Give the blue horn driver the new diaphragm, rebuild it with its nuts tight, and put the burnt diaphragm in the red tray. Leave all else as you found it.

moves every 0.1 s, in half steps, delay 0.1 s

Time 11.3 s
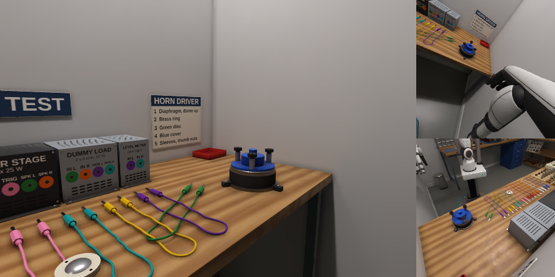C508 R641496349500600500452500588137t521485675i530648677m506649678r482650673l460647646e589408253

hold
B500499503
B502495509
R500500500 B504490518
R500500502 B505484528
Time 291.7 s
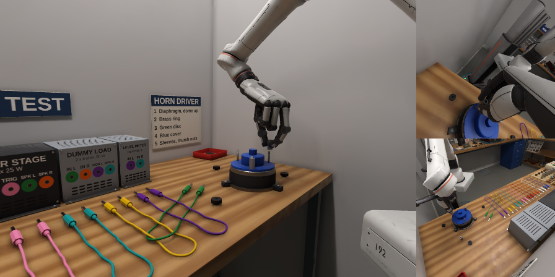C508 R549526427500600500572500431006t521552677i534578678m509580677r486559584l470557576e568427362

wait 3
R499500499500498500500
R499504501500496500500
R500508500
R501510499
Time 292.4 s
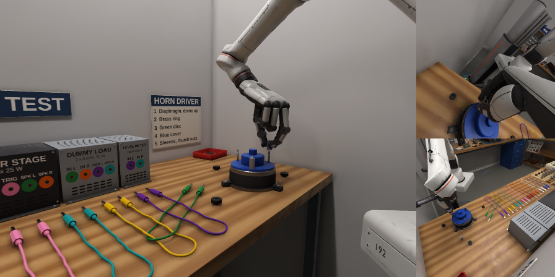C508 R548526428500600500574500432006t521552677i534578678m509580677r486559584l470557576e568427362

R500514497
R500520497
R500528497
R501532499
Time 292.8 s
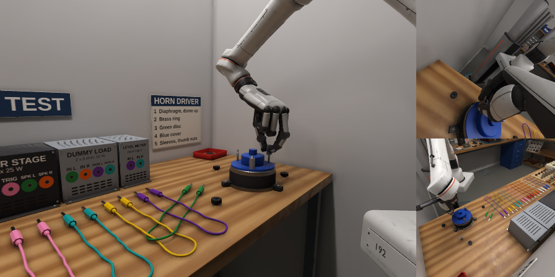C508 R548530428500600500574500432006t521552677i534578678m509580677r486559584l470557576e567428363

R501528499
R500518497
R501508499t501505499m499498500
hold
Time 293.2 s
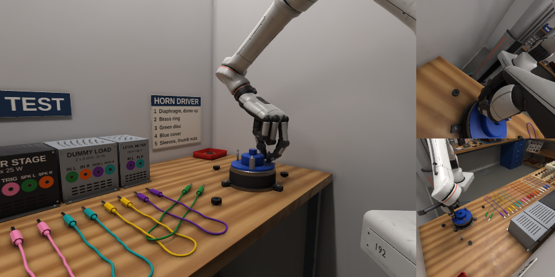C508 R548536428500600500574499432006t521552677i534578678m509580677r486559584l470557576e566430365

hold
Rm500498499r500500499
R500498497t501504499i500498499
Rt500501500i500499500m500499500r500500499
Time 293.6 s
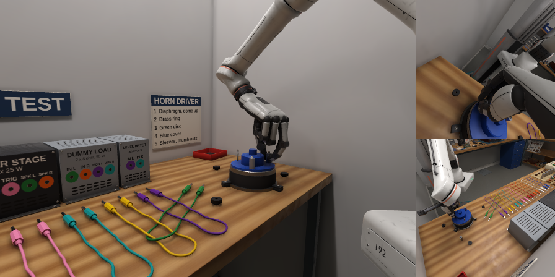C508 R548536428500600500574500432006t521553677i534578678m508580678r486559584l470557576e566430365

Rt500499500i500501500m500501500r500500501l500500501
Rt500499500i500501500m500502500l500500501
Rt500498500i500502500m500502500l501500500
Rt500497500i500503500m500503500r500500499l500500499
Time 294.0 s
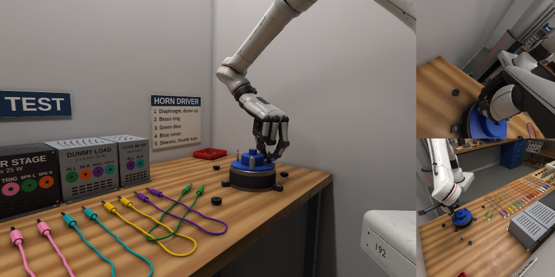C508 R548536428500600500574500432009t521551677i534580678m508582678r486559585l469557577e566430365

Rt500495500i500506500m500505500r500499501l500500501
Rt500495500i500506500m500505500r500500503l500500502
Rr500501505l500500504
Rr500501505
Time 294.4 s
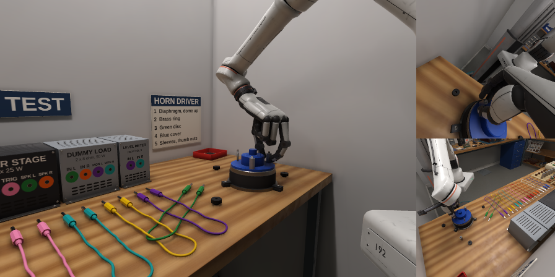C508 R548536428500600500574500432020t521546677i534586678m509587678r486559587l469557578e566430365

Ri500501500r500500503l501500502
Rr500499502l501500502
Rr500499502l501500502
hold
R501496499r500499502l500499502
R501482499
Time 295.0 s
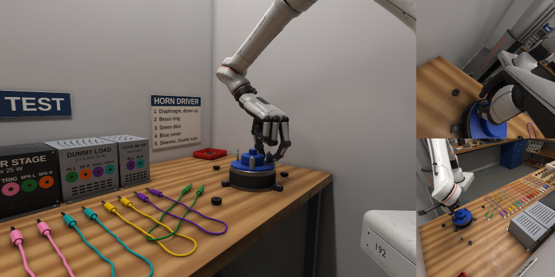C508 R548536428500600500574500432022t521545677i534587678m509588678r486558592l469557582e566430365

R500464497l501499501
R500442497500498500500r500499501l501499501
R499432501500494500500
R488444517500480500500
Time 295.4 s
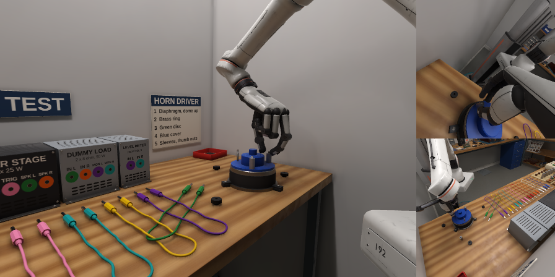C508 R548531427500600500574500432022t521545677i534587678m509588678r486558593l470556584e567428363

R475466532500464500500
R465484544500450500500
R460494548500438500500
R460500548501432499500
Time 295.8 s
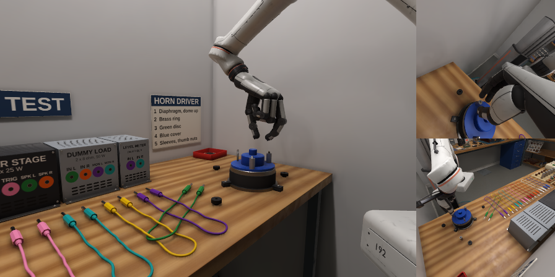C508 R544520434499600499588500453022t521545677i534588678m509588678r486557594l470555585e565428362

R462504544503430500500
R462510541503430500500
R462514541503428500500
R464522537501430501500
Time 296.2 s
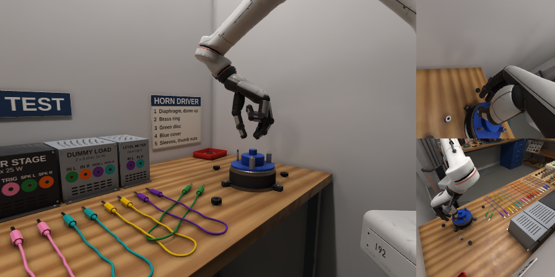C508 R535521444500600498600500503022t521545677i534588678m509588678r486557594l470555585e561429360

R467528534503432503500
R472538529503434503500
R478548521503438503500
R485550514503450503500
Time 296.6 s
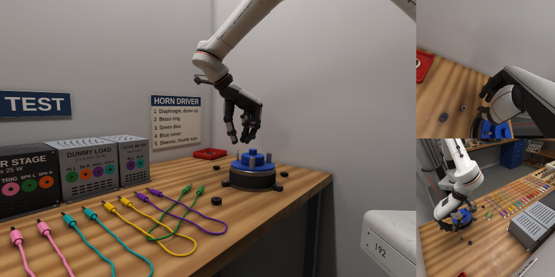C508 R528528453501600498585500552022t521545677i534588678m509588678r486557594l470555585e561427356

R491546505503462503500
R497540500503476503500
R500532497503488503500
R500516497
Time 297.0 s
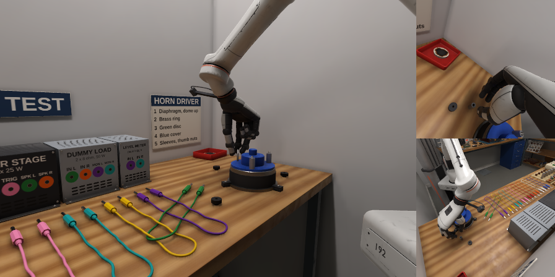C508 R526537455501600498567500574022t521545677i534588678m509588678r486557594l470555585e563425355

R500504497
hold
hold
R493512504
R487528510
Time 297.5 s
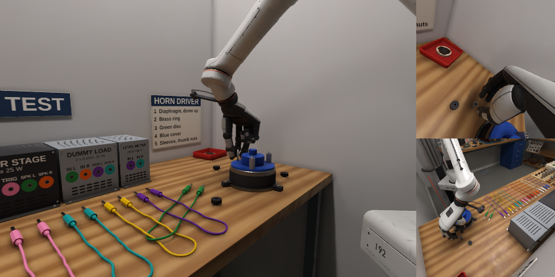C508 R526541455500600499565500576022t521545677i534588678m509588678r486557594l470555585e563425356

R490540507
R496540501
R500532497
R501520499
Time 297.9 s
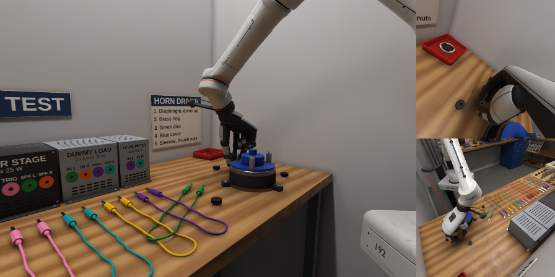C508 R524548457500600499565500576022t521545677i534588678m509588678r486557594l470555585e559429359

R501508499
hold
hold
hold
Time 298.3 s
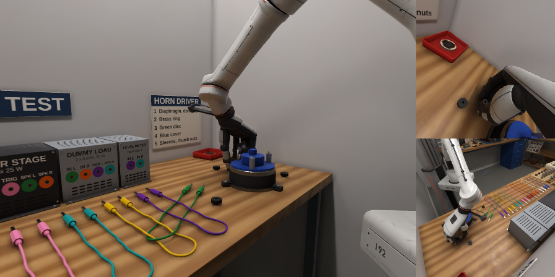C508 R524551457500600499565500576022t521545677i534588678m509588678r486557594l470555585e559430360

hold
Rt500506500i500495500m500495500
hold
Rt500506500i500495500m500494500
Rt500506500i500495500m500494500
Rt500505500i500495500m500494500
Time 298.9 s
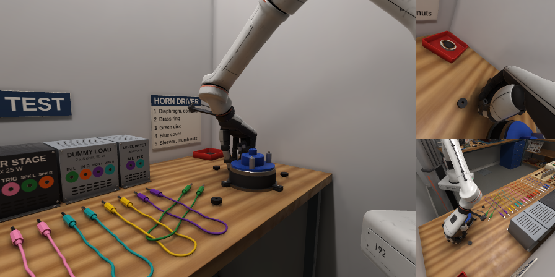C508 R524551457500600500565500576011t521551677i534583678m508583678r486557594l470555585e559430360

Rt500501500i500494500m500499500
Rt500504498i499499499m500498498r500500499
Rt501509497i499498499m500497498r500501496l500501497
R501488499t501508498i499500499r500500496l501501496
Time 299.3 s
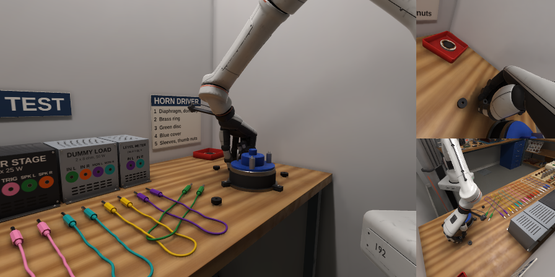C508 R524551457500600500565500576006t521552677i534579679m509580678r486557594l470555585e559430360

R501474499t500505498i499498499m500498499r500500496
R500450497500498500500t500504499m500497499r500500496l501501496
R500430494500494500500r500501496
R500410489500488500500t500505499l500501497
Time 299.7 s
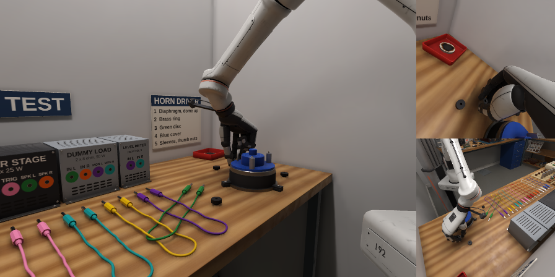C508 R524548457500600500565500576005t522554677i534580678m509580678r486557589l470556581e560428358

R502404476500484500500m500498499r499501498
R501410458500480500500
R503424442500480500500t500506498m500497499r500501498l500500499
R503450428500482500500i500497499r500502498l500500498
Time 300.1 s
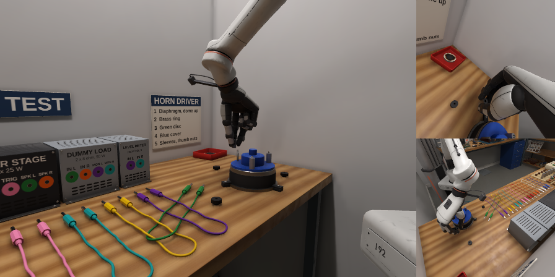C508 R523529453500600500557500582006t522553677i534580678m509580678r486558586l470558577e568419348

R505476421499484499500t500507498r500501497
R506500428497488500500i499496499m500496498r500501498l501501498
R506516448497492500500
R504524472r500501499
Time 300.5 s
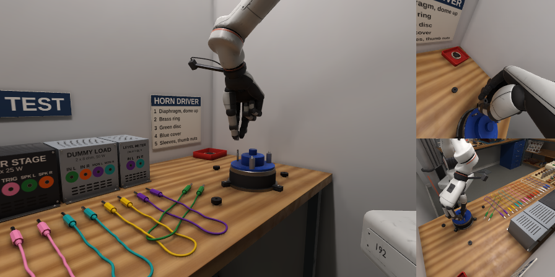C508 R524520436500600501545499590005t522554677i534580678m509580678r486559583l469558575e576412334

R502524490t499504499i500498499m500498499
R500518497r499500501l500499501
Rl500499502
Rr500499502
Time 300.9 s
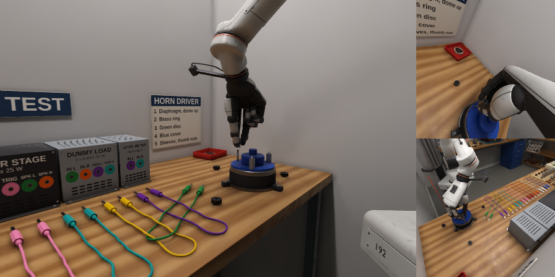C508 R525525432501600500543500590006t521553677i534580678m509580678r486560582l470558575e576412334

hold
hold
R500500497500498497500
R499504496502496493500
R499508496
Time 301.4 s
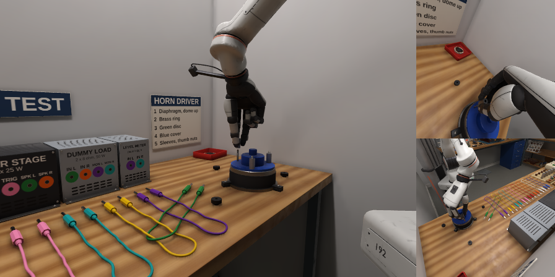C508 R525526432501600499543500590006t521553677i534580678m509580678r486559584l469558576e576412334

R500512497
R501514499
R501518499
R501526499
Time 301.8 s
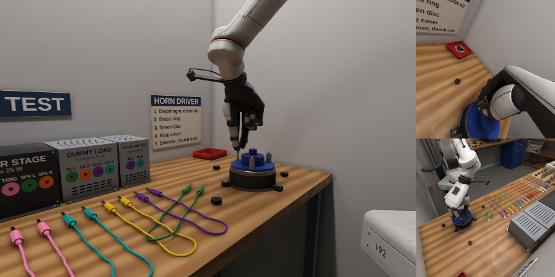C508 R525528432504600500542498591006t521553677i534580678m509580678r486559584l469558576e575413335

R501532499
R501528499
R501520499
R501510499
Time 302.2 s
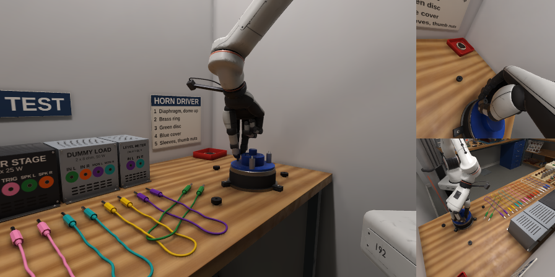C508 R525535432504600500542498591006t521553677i534580678m509580678r486559584l469558576e572414337

hold
hold
hold
Rt500502499i500499500m500499499
Rt500501500i500499500m500499500
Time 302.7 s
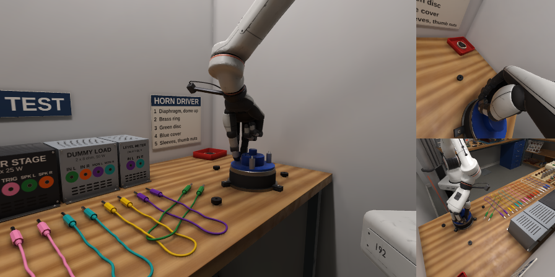C508 R525536432504600500542498591006t521553677i534580678m509580678r486559584l469558576e572414338

Rt500499500i500501500m500501500
Rt500498500i500502500m500502500
Rt500498500i500503500m500503500
Rt500497500i500503500m500503500
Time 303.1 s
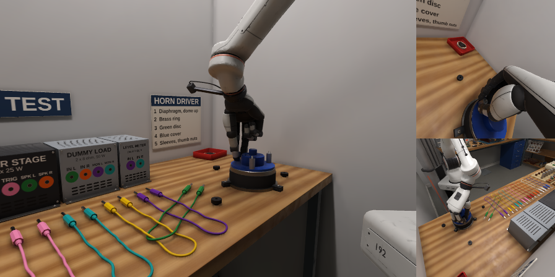C508 R525536432504600500542498591009t521552677i534581678m509581678r486559584l469558576e572414338

Rt500492500i500508500m500508500r500500503l500499502
Rt500489500i499510500m500510500r500501504l501498505
Rr500501505l501499506
Rt500496500r500500503l501499505
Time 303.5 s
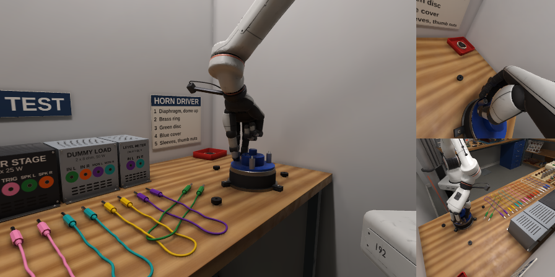C508 R525536432504600500542498591020t521546677i534587678m509587678r486559586l469557578e572414338

Rr499500503
Rr500499502l500500502
Rr500499502
R500498500500498500500
Rr500499502
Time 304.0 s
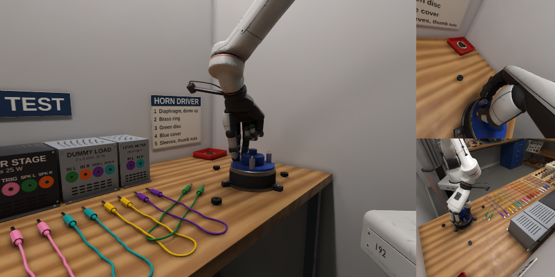C508 R525536432504600500542498591032t521540677i533593678m509593678r486559592l469556584e572414338

R501498499500500500500
R500490497r500499501
R500476497
R501458499
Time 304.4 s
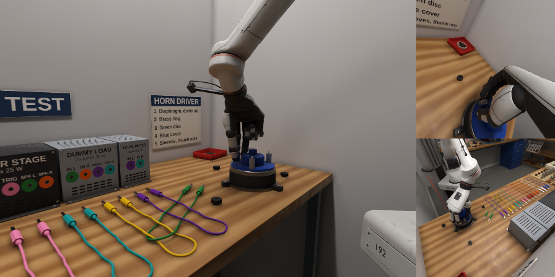C508 R525536432504600500541498591032t521540677i533593678m509593678r486558593l469556584e572414338

R501440499
R496440490
R485452473500498500500
R473472446500492500500
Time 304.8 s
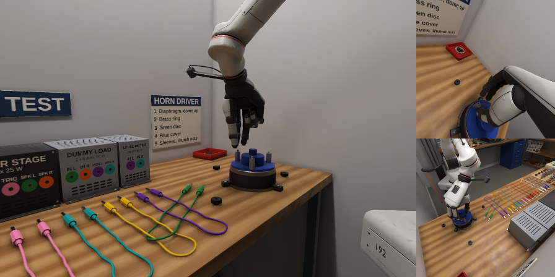C508 R524524431503600500541498591032t521540677i533593678m509593678r486557594l469556584e576412333

R463486417499486501500
R459494398499484501500
R461502391499480501500
R466516389497478503500
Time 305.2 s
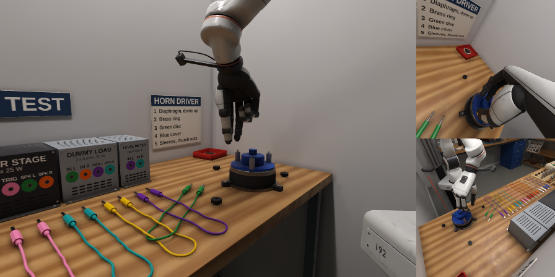C508 R517520415503600501533498594032t521540677i533593678m509593678r486557594l469556584e581409325

R473528390497478503500
R480546398497480503500
R488564415497482503500
R495574442496486501500
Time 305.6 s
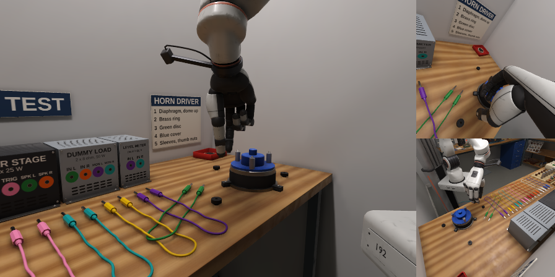C508 R510526392502600502518498598032t521540677i533593678m509593678r486557594l469556584e586408318

R498574466496488501500
R499562484
R500544494497496503500
R503528497
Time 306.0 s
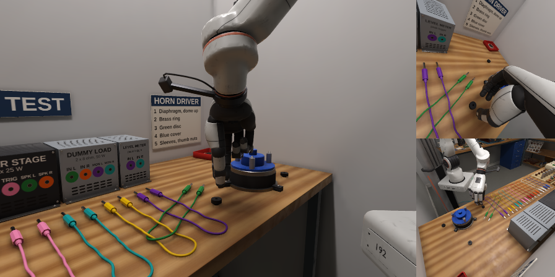C508 R509541383501600501510499600032t521540677i533593678m509593678r486557594l469556584e581409319

hold
hold
hold
hold
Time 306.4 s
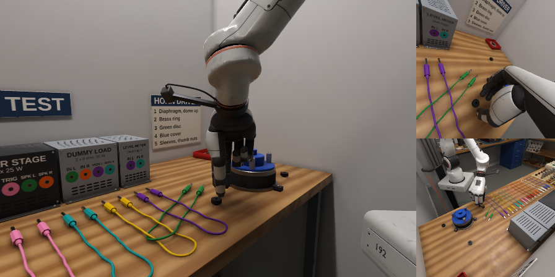C508 R509545383500600500508500600032t521540677i533593678m509593678r486557594l469556584e580409320

hold
hold
R500500503
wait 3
R491510503
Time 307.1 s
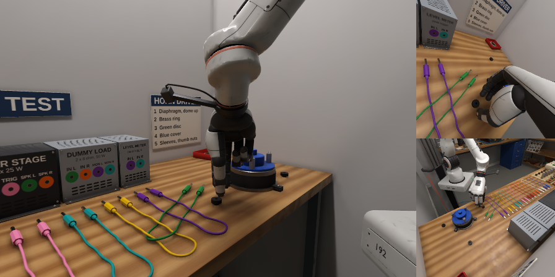C508 R509545383500600500509500600032t521540677i533593678m509593678r486557594l469556584e579409320

R483522502
R486530502
R494532500
R500526500
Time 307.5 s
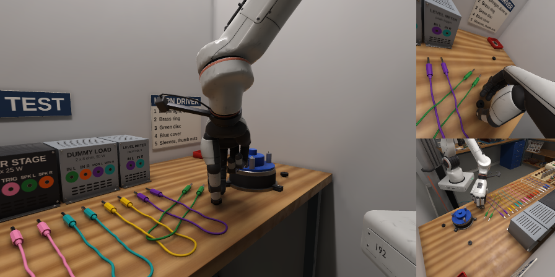C508 R507550384500600500509500600032t521540677i533593678m509593678r486557594l469556584e574410322

R503516500
R503506500
hold
hold
